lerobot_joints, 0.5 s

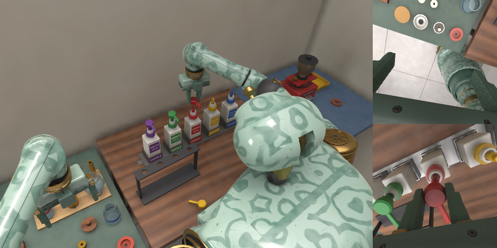R joints 87 26 -61 63 119 -134 98, 614 -236 239, 0 0 -100, -29 -96 0, 30. L joints 116 73 -88 121 152 -130 96, 388 339 328, 0 0 -100, -1 -100 0, 110. Torso joints 306. Base. Camera -65 345 993, 55 -44 -71, -61 -79 2
{"right_j1.pos": 86.6, "right_j2.pos": 26.4, "right_j3.pos": -61.0, "right_j4.pos": 63.1, "right_j5.pos": 119.1, "right_j6.pos": -133.8, "right_j7.pos": 97.8, "right_grip.pos": 27, "left_j1.pos": 116.1, "left_j2.pos": 73.1, "left_j3.pos": -88.0, "left_j4.pos": 120.5, "left_j5.pos": 151.6, "left_j6.pos": -130.2, "left_j7.pos": 95.9, "left_grip.pos": 100, "t1.pos": 306.4, "forward.pos": 0.0, "left.pos": 0.0, "turn_left.pos": 0.0}

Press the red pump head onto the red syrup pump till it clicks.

{"right_j1.pos": 86.0, "right_j2.pos": 26.5, "right_j3.pos": -60.8, "right_j4.pos": 63.5, "right_j5.pos": 118.0, "right_j6.pos": -133.1, "right_j7.pos": 97.7, "right_grip.pos": 20, "left_j1.pos": 116.2, "left_j2.pos": 73.1, "left_j3.pos": -88.0, "left_j4.pos": 120.5, "left_j5.pos": 151.7, "left_j6.pos": -130.2, "left_j7.pos": 95.9, "left_grip.pos": 100, "t1.pos": 306.4, "forward.pos": 0.0, "left.pos": 0.0, "turn_left.pos": 0.0}
